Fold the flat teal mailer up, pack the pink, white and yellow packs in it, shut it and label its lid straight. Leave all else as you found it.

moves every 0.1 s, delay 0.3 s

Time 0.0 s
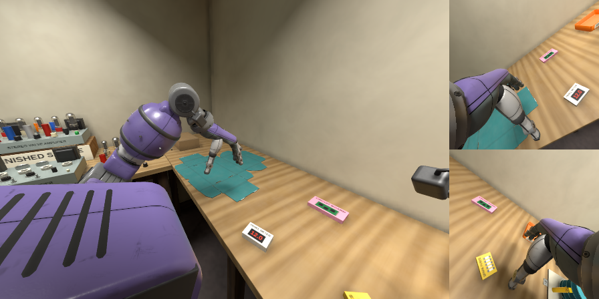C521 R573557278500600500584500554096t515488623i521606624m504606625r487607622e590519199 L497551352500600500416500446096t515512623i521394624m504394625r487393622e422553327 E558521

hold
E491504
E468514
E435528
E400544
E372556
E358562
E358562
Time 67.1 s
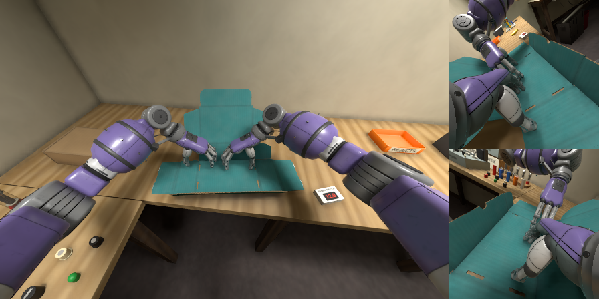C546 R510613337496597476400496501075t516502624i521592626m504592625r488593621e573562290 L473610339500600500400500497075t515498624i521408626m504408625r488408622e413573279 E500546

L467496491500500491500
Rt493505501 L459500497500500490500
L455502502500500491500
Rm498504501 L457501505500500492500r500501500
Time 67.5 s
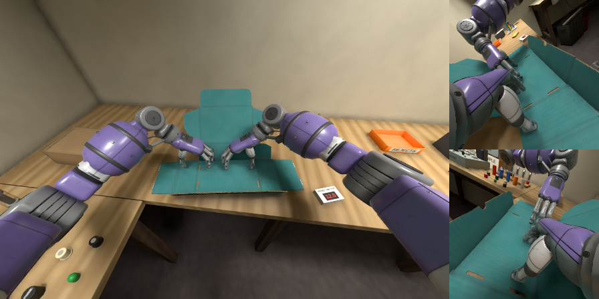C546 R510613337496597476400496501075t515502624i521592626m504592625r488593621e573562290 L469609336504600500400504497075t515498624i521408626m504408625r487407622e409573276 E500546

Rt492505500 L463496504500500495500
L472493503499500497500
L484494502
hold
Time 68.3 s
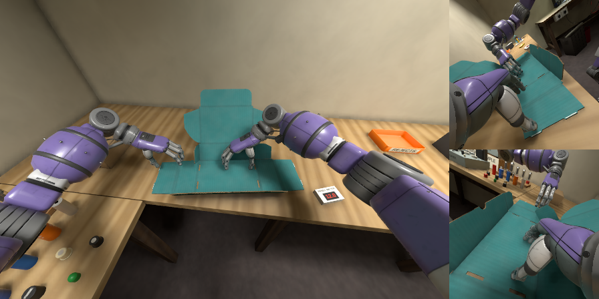C546 R510613337496597476400496501075t515502625i521592626m504592625r488593621e573562290 L445606336520598500402520498075t515498624i521408626m504408625r487408622e399571268 E500546

hold
Rm499503501 L500502502
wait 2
Rt494504500
Rt495503500
R501504500 L500494501
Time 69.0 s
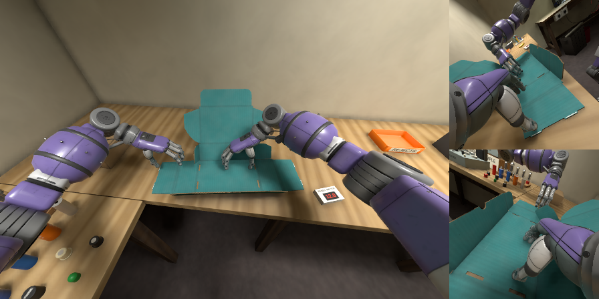C546 R510613337496597476400496501074t514503624i521592626m504592625r488593621e573562290 L445606336519598500402519497075t515498624i521408626m504408625r487408622e399571268 E500546

R501492500t496502500e505494501 L500483501
R501482496503500501500t497501500 L500472499501500501500
R501478490509500501500t503498500m500500499 L500469493502499501500
R501485483514501500500t505497500m501498499 L501471484503499502500
R501493481517501500500t505497500m501497499 L502478476504499503500e480492481
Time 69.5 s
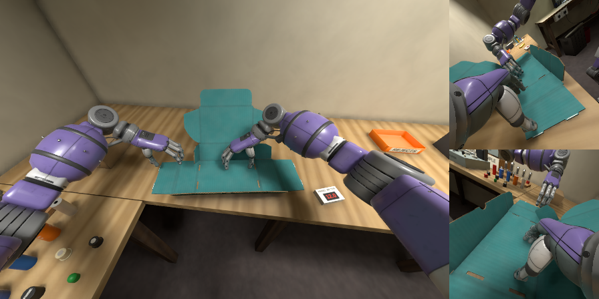C546 R510612337497597476400497501073t509505624i521592626m503594626r488593621e574561289 L445603336519598500402519498075t515498624i521408626m504408625r487408622e398570268 E500546

R500499481518500500500 L503487469506499504500e476492472
R501501480518500500500 L503497460507498504500
R500501480517501500500 L504504455508498505500
R501501480517501500500 L504507453508498505500
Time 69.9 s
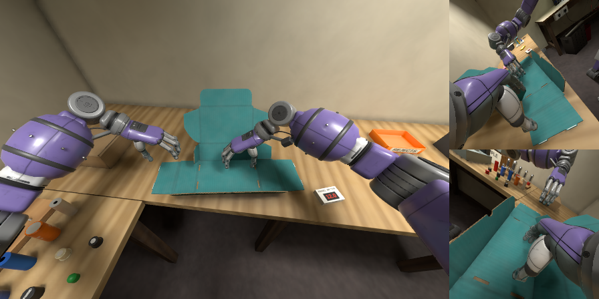C546 R511605332496600493400496501074t514503624i521592626m504593625r488593621e585560284 L446591331516599505401516497075t515498624i521408626m504408625r487408622e393567264 E500546

R500503481517500500500 L504507454508499506500
R500506482516500500500 L504506454508499506500
R500512486512500500500 L504509457508499505500
R500517492507500500500 L504516462507499504500
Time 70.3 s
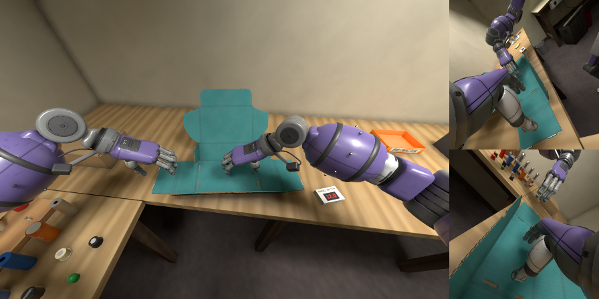C546 R511605325497598519400497501075t515502624i521592626m504592625r488593621e596560275 L447592314508598516401509495075t515498624i521408626m504408625r487408622e382562247 E500546

R500520498 L503523471505499503500
R500516501 L502529479503499502500
R501512501 L501532487502500501500
R500509500 L501532492
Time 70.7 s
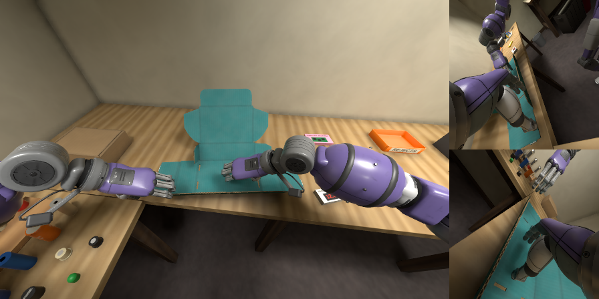C546 R511609320497593536400497501075t515502624i521592626m504592625r488593621e600563268 L448595297500596528400502494075t515498624i521408626m504408625r487408622e373548232 E500546

R501510500e500500500 L500527502
Rt502501501i501500500 L499519515499500500500
Rt503501501 L498511525498501499500
Rt504501501 L498503528498502498500
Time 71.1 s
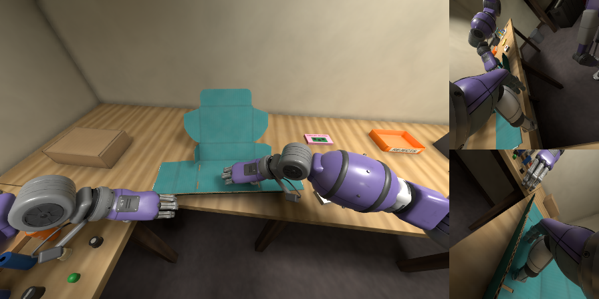C546 R511613321497593537400497501075t513501624i520592626m504592625r488593621e600565268 L448608291498595531400500494075t515498624i521408626m504408625r487408622e372546228 E500546

Ri502501500 L498497530498502497500
Rt505502501 L498496530497502496500
Ri503501500 L501496531495503494500
L505495531492504491500
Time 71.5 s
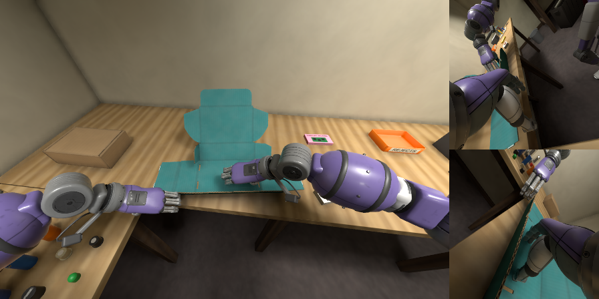C546 R511613320497593537400497501075t513501624i520591625m504592625r488593621e600564268 L448613298500596530400502495075t515498624i521408626m504408625r487408622e376559231 E500546

Rt505502500 L511494528490503491500
Rt505502500 L518494523488503492500
Rt505502500 L523494518488502496500r500499500
Rt506502500 L525494516490500500500
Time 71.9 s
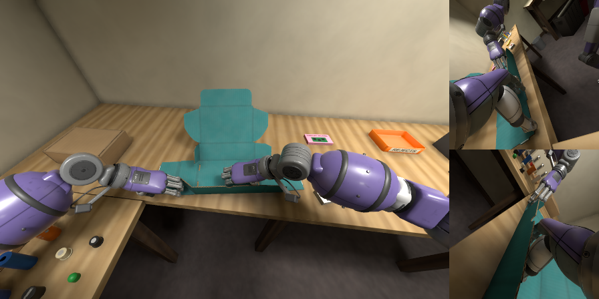C546 R511613321498593537400497501075t514501625i521592625m504592625r488593621e600564268 L449611310510597522401510499075t515498624i521408626m504408625r488408622e382568240 E500546

R501510500 L527494515492498504500
L528496513494498507500
L529499507496499508500
Rt506503501 L528502499498499509500
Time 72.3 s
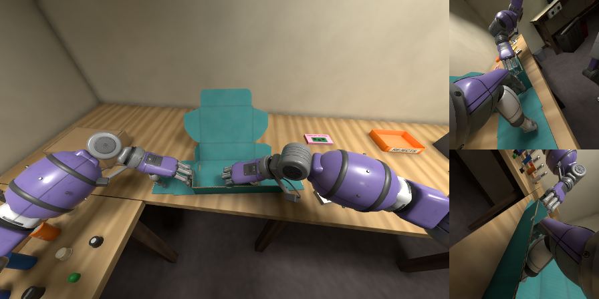C546 R511613321497593537400497501076t514501624i521592625m504592625r488593621e600564268 L459608318516599505401516499075t515498624i521408626m504409625r488408622e394574257 E500546

L525504491499499508500
L521505486500500506500i499498499
L514505487500500503500
Rt507503501 L506503493
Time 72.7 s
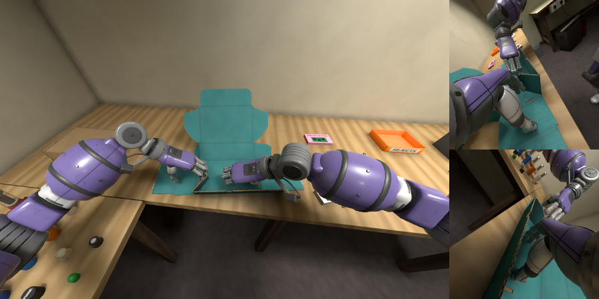C546 R511613321497593537400497501076t514501624i521592625m504592625r488593621e600564268 L468608320506600500400506497075t515498624i521410626m504408625r488408622e399575264 E500546

Rt507504501
L500501501i501498500
Rt507504501 L494499506500500499500
L485496514500500496500
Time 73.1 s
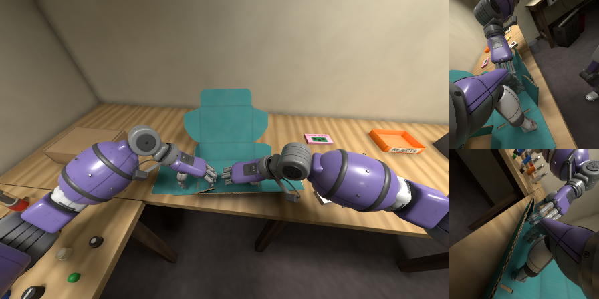C546 R511613321497593537400497501076t514501624i521592625m504592625r488593621e600564268 L474609315500600500400500497075t515498624i520409625m504408625r488408622e401577265 E500546

Ri501501500 L473493516501501493500
L464492509503501489500i501501501
Rt507504501 L467484501503501490500
L479471499i500501500
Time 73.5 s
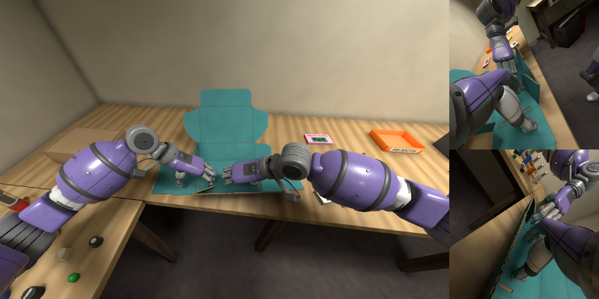C546 R511613321498593537400497501075t514502624i521592625m504592625r488593621e599564268 L472608317503600500400503497076t515498624i521407625m504408625r488408622e400576265 E500546

L492464500
Ri501501500 L497465501500500500500
Rt508504500 L498475501
L499489501
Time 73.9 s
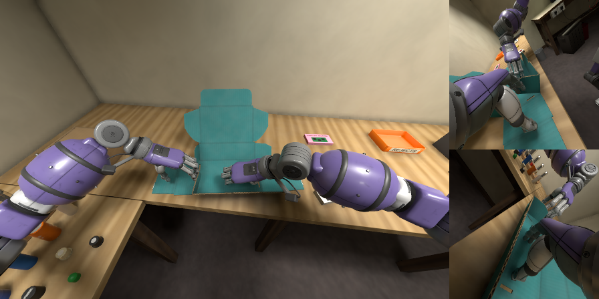C546 R511613321498593537400497501075t514501625i521591625m504592625r488593621e600564268 L461601319515599503401515498075t515498624i522408626m504408625r488408622e393572259 E500546

L500498501
hold
Rt508505501
hold
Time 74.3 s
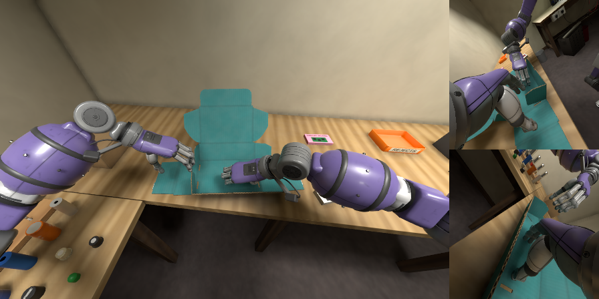C546 R511613321498593537400497500075t515501624i521592625m504592625r488593621e600564268 L459591319515599504401515498075t515498624i521408625m504408625r488408622e392569261 E500546

Lm500501500
Lt499503500i498496500m500512499r500507499
Lt499508500i496493500m501532484r500532490
Lt500511499i495492500m502543462r502549467
Lt500510499i496492499m502532458r503540451
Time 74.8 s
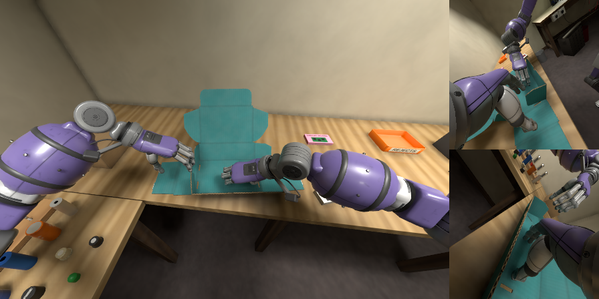C546 R511613321498593537400497500075t515501624i521592625m504592625r488593621e600564268 L459591319515599503401515498075t515498624i521408625m504408625r488408622e392569261 E500546

Li498494499r502518461
Rt509505500
Ri501500500 Lm500501494r500501494
Rt509505501 Lm500500495r500499496
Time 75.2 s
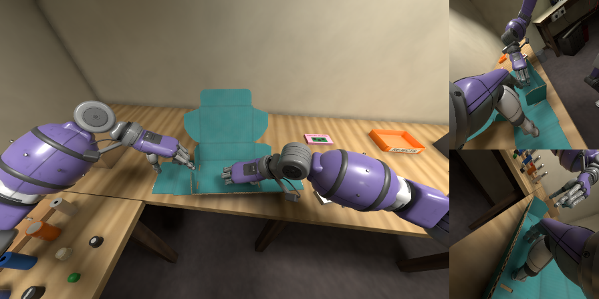C546 R511613321498593537400497500075t515502624i521592625m504592625r488593621e600564268 L459591319515599503401515498070t515511623i516396624m506455584r490460579e392569261 E500546

hold
hold
hold
Ri500499501
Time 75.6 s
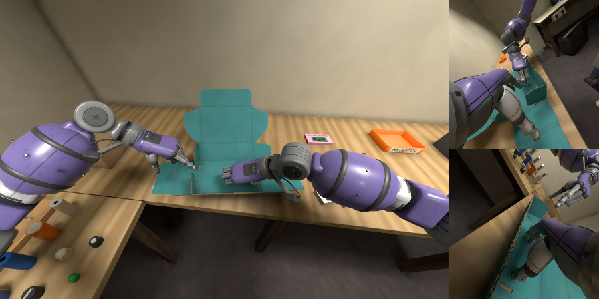C546 R511613321498593537400497500076t515501624i521592625m504592625r488593621e600564268 L459591319515599503401515498071t515512623i515396624m506457576r490461568e392569261 E500546

hold
hold
hold
R501502500t503506500i500496500m500494500r500494500 L496502503t500490501i499506501
R501493500t501511500i500491499m500489500r500488500 L493503504500499500500t500485501i499511501
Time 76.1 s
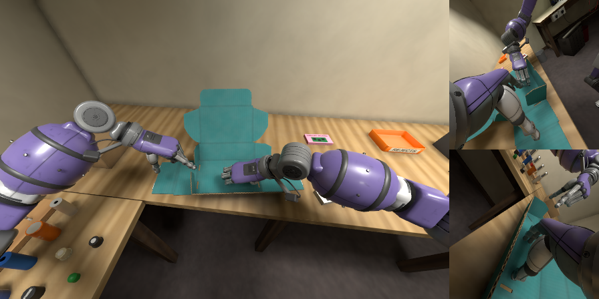C546 R511613321497593537400497500075t515501625i521592626m504592625r488593621e600564268 L459591319515599503401515498071t515512623i515396624m506456574r490460566e392569261 E500546

R501483502496500501500t500511500i500490500m500488501r500488500 L490504505500497500500t500486498i500512500
R501476503494500501500t499510500i500490500m500495500r500495500 L488504505500497499500t500489492
R501483506491500500500t499503500i500495500m500495500r500495500 L486505506499497499500t501488485i500508490
R501493509489500499500t500502500i500496500 L485506507499497499500t501490486i501512483
R501499510487500499500t500505499i500496499 L484507508499496500500i501510484
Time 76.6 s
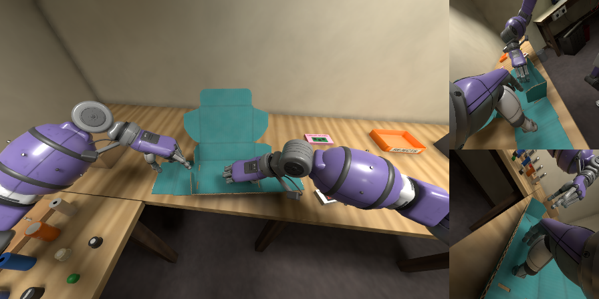C546 R511610320497594535400497500057t516511625i521584625m504582625r488582621e600562269 L457592320515599504401515497051t515498624i515408626m506456574r490460566e391568260 E500546

R501500510487500500500t501522496i500487498m500494499 L483507508499496500500t499499498i500503497
R501500509487500500500t500502500i500498500m500499500 L483507507499496500500t500492497i500503503m500500498r500500498
R501502509488499499500t500494501i500504501m500501500 L483507507500496499500t500499499i500501498m501500500r500501500
R501507507490499499500 L482507508500495499500t501497499i501503497m500501500r501500500
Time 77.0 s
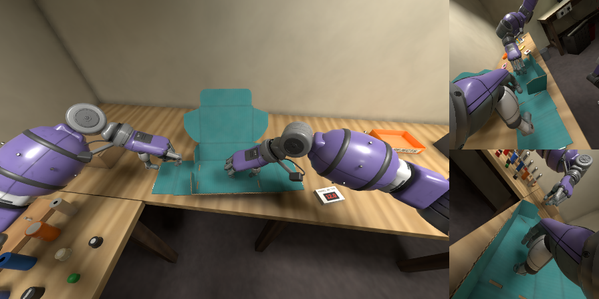C546 R511605323498598521400498501046t515516624i521577625m504577625r488577621e597560274 L451594322516599503402516492030t516485608i516422610m506456574r490460566e390568258 E500546

R501513505492500500500 L483507508499495499500t501490498i502511494m500500498r500500498
R501516502 L483508507499496500500t501500500i500500499m499500500r500499500
R500516501 L485509506500497500500t500503500r500500501
R500514500 L489511505500497500500m500500502
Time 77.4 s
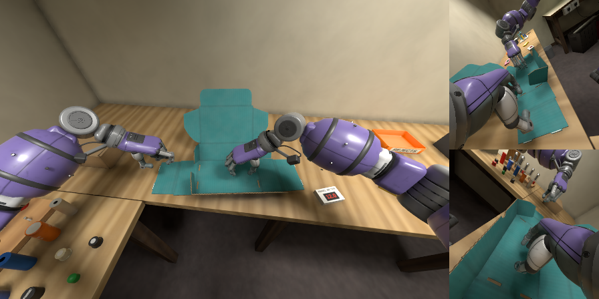C546 R512606326498600504400498500043t515518624i521576626m504576625r488577621e592560279 L444597326517599504402517486026t516481607i516424609m507457574r490460566e389568256 E500546

R500513500500500499500 L493513503
R500512500 L497514502t500501500
R501515500t499500500 L499513501
R501516499 L500512501
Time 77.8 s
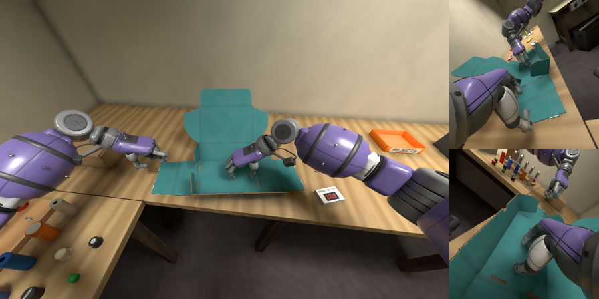C546 R512612326498600500400498500045t515517624i521577626m504576625r488577621e590562279 L438600328517598504404518481025t516481606i516425608m506457574r490460566e388568255 E500546

Rt498501500 L500510501
Rt498502500 L501506502
Ri500501500
Rt497503501m500501500 L500500502
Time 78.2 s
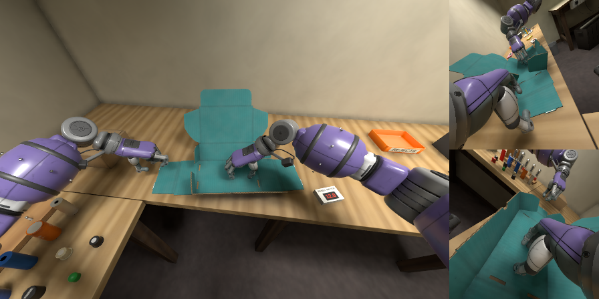C546 R512613327499600500400499501046t516515624i521576625m504576625r488577621e589563280 L437605329517598504404518480026t516481606i516425608m506457574r490460566e389570255 E500546

hold
Rt497503501
hold
Rt496503500
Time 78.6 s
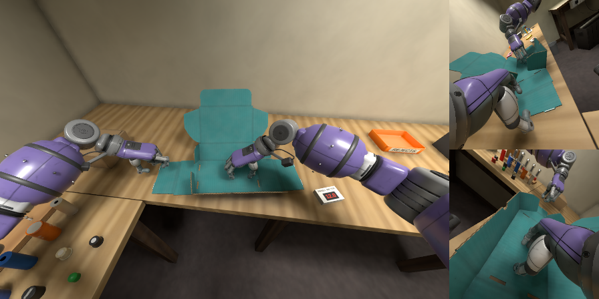C546 R512613327499600500400499501046t516515624i521576625m504577625r488577621e589563280 L437607329517598504404517480026t516481606i516425608m506457574r490460566e389570255 E500546

L500499502
Rt496504500
Rm501500501
Rt495504501
hold
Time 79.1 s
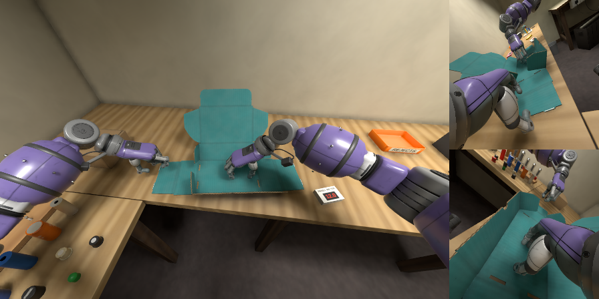C546 R512613327500600500400500501046t516516624i521577625m504577625r488577621e589562280 L437607329517598504404517480026t516481606i516425608m506457574r490460566e389570255 E500546

Rt495504500 L501507501
L501517501e501503499
Rt494504499 L501524502
L501524502
L502519502
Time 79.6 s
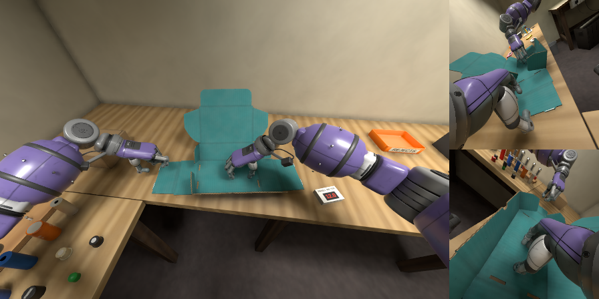C546 R512613327500600500400500501046t516516625i521577625m504577626r488577621e589562280 L437607329517598504404517480026t516481606i516425608m506457574r490460566e389570255 E500546

Rm500501500 L502512501
Rt493505499 L502506502
L502503502
Rt493505500 L503502502
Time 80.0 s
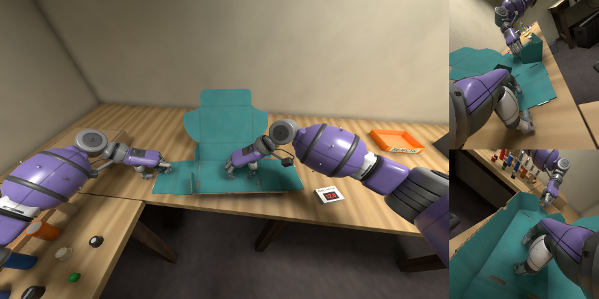C546 R512613327500600501400500501046t516516624i521577625m504577625r488577621e589562280 L437616329517598504404517480026t516481606i516425608m506457574r490460566e391573255 E500546

Rt493506500 L505502502
Ri501499501 L507502501
Rm499500501 L508502502
Rt493506500 L507498502500500498500
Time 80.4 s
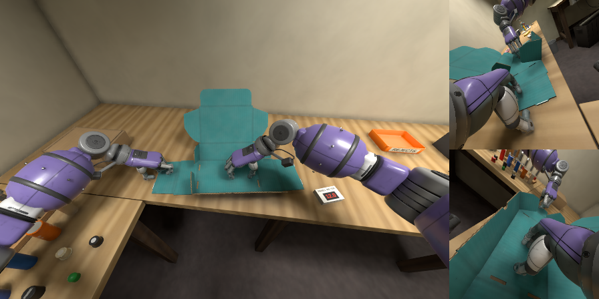C546 R512613327499600500400499501046t516516624i521577625m504577625r488577621e589562280 L438617329517598504404517480026t516482606i516425608m506457574r490460566e392573255 E500546

L505493502501500494500
Ri501500500 L505487502502500489500
Rt492507499 L506484501502500487500
Rm500501500 L508483501503500484500t500497499
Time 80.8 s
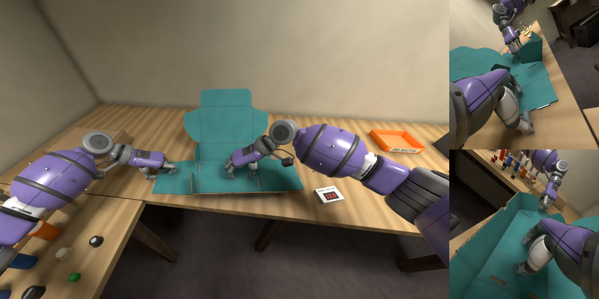C546 R512613327499600500400499501046t516516625i521576626m504577626r488577621e590562280 L440617329517598504404518480027t516483607i516425608m506457574r490460566e392574255 E500546

Rm501501500 L510484501503500482500
Rt492508499 L511486502503500482500t500495498
Ri500501500 L512488502503500484500t501495498
L508493502501500491500t501494498
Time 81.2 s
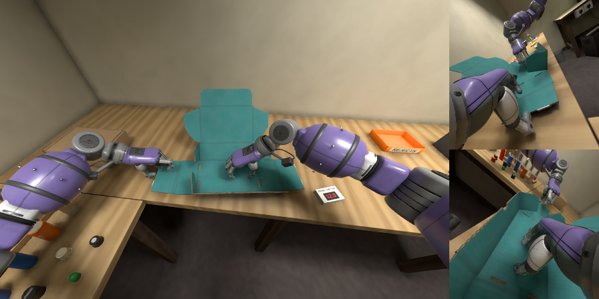C546 R512613327500600500400500501046t515516625i521576626m503577626r488577621e590562280 L442610329533594507408534481029t516485608i516425608m506457574r490460566e392575253 E500546

Rt493509499 L499499502499500503500
Rt493508498 L491509502497500513500
Rt493508498m500499500 L486519502496500517500t500499500
L487526501496500518500t500502501
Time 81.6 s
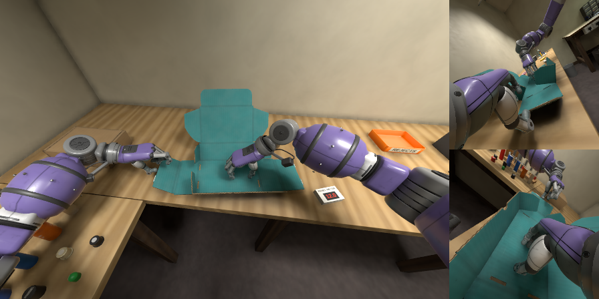C546 R512613327500600500400500501046t515516625i521577625m504577625r488577621e590562280 L444604329550586511416551482025t516481606i516425608m506457574r490460566e393577252 E500546

L493526502496500518500
Rm500498500 L498521502497500515500t500502501
Ri501499500 L501514502498500508500
L504508501499500503500
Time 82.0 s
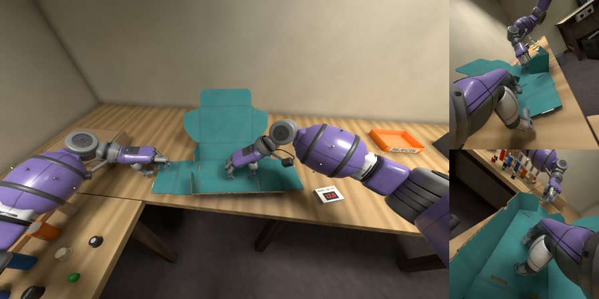C546 R512613327499600500400499501046t515516624i521577625m504578625r488577621e590562280 L439610329531595506407532480024t516479606i516425608m506457574r490460566e391574253 E500546

L506504502
Rt492509499m500498500 L509501502e500499502
L510501502
Rm499497500 L509499502500500499500t500501500
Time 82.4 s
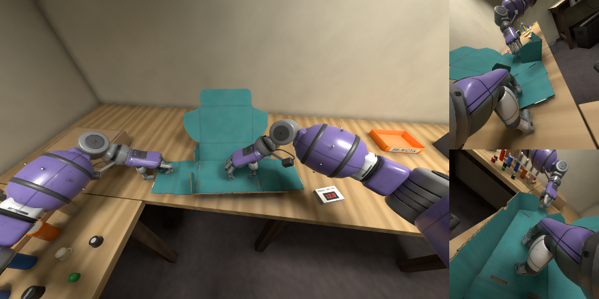C546 R512613327499600500400499501046t515516624i521577625m504578625r488577621e590563280 L438617329517598503404518480025t517481606i516425608m506457574r490460566e392574255 E500546

Ri500499500 L508496502501500496500
L508492502502500491500
Rt493511499 L508487501502500486500t500497499
L509483501503500483500t500496499
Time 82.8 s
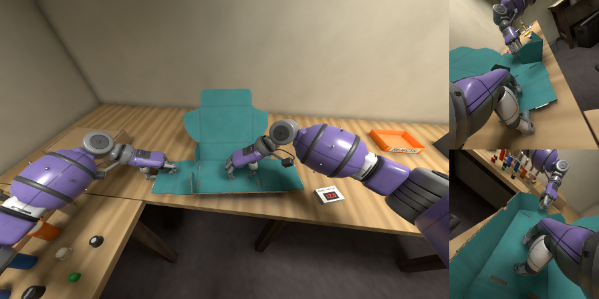C546 R512613327499600500400499501046t515515624i521577625m504577625r488577621e590562280 L441617329517598504404518480028t516483607i516425608m506457574r490460566e392574255 E500546

L511480501503500481500t500495499
Rm501499500 L511483502503500484500t500494498
Rt493512499 L509492502501500490500
hold
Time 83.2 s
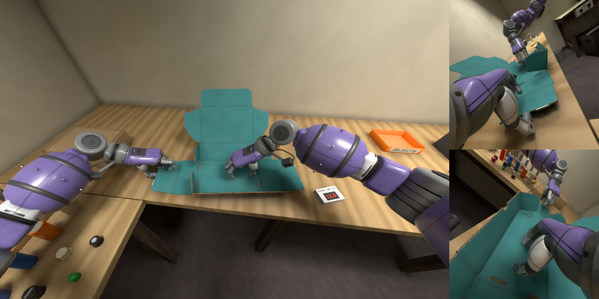C546 R512613327500600500400500501046t515515624i521576625m503576625r488577621e590562280 L443610329535593508409536481029t516485607i516425608m506457574r490460566e392576253 E500546

L500501501500500499500t501498500
Rm500501500 Lt501499500
L500501502t501500500
Ri500497500 L501496502501500496500
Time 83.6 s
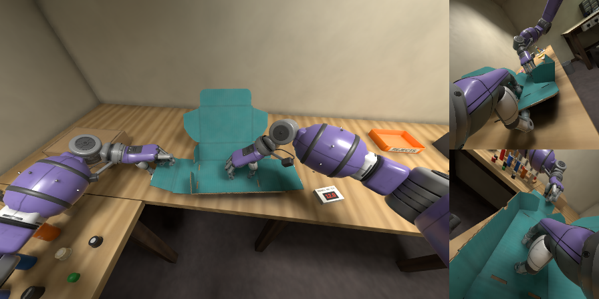C546 R512613327500600500400500501044t515517624i521578625m504575625r488577621e589562280 L446606329546588510414547481024t516480606i516425608m506457574r490460566e393577252 E500546

Rt494509499 L505487502502500489500
L510479502503500485500t500501501
Ri500496500 L514476502503500486500
L520475502502500490500
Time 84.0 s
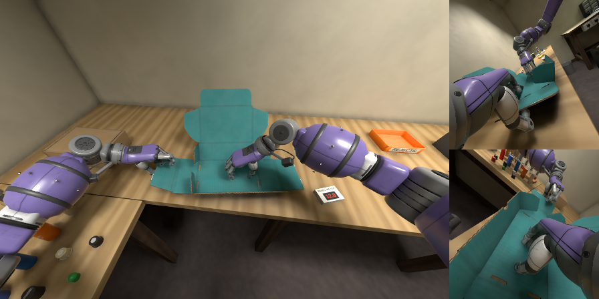C546 R512613327500600500400500501045t515517625i521578625m504576625r488577621e589562280 L446605329548587510415549482024t516480606i516425608m506457574r490460566e393577252 E500546

L524476502500500495500
Rt495509499 L527477503500500498500t500501500e501498506
L530479503e501497508
L532482503500500501500
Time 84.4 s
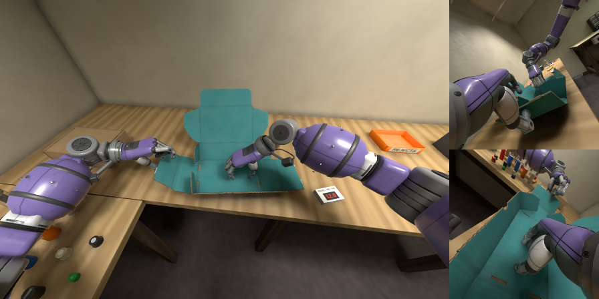C546 R512613327500600500400500501045t515517625i521578625m504576625r488577621e590562280 L452595329563577514425564484025t516481607i516425608m506457574r490460566e396580251 E500546

Ri500496500 L534486503499500502500
L536490503499500503500
Rt496509499 L536493504499500504500
L536498504499500507500
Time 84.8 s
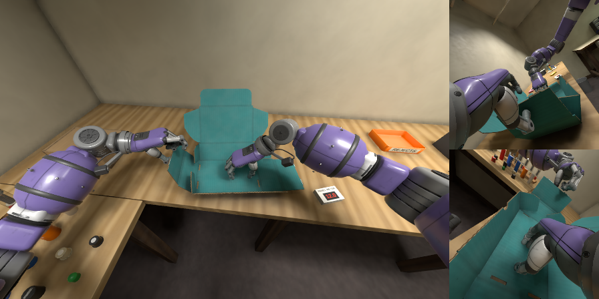C546 R512613327500600500400500501045t515517625i521577625m504576625r488577621e589562280 L464586330563576514426565484027t516482607i516425608m506457574r490460566e396580254 E500546

L536505504498500511500t500499499
Ri499496500 L535512503497500514500
L530517503496500516500
L525520503496500517500
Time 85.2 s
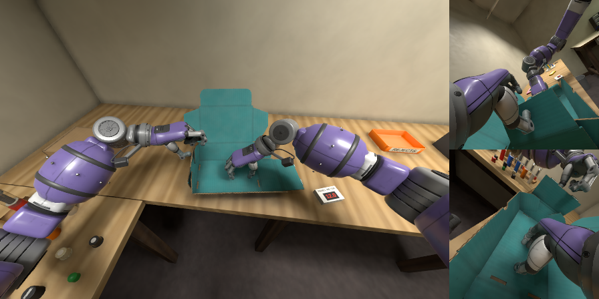C546 R512613327500600500400500501045t515517625i521577626m504576625r488577621e589562280 L478583330558580512421560484027t516482607i516425608m506457574r490460566e400579261 E500546

L519521503496500516500
Rt497509498 L509514503498499510500
L496501502500499499500t501501501
Ri500495499 L486489501502500490500
